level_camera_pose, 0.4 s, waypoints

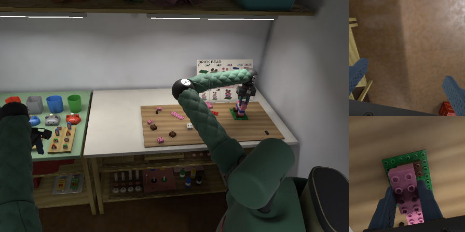R 501 957 1507, 0 100 0, -100 0 -9, 31. L -474 745 713, 0 100 0, -18 0 -98, 110. Base. Camera 1071, 3 58 81, 100 -6 0
R625739627500600500400500491031 L381686428500600500482500402110 B500500500

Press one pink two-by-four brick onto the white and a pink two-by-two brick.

R625741627500600500400500491000
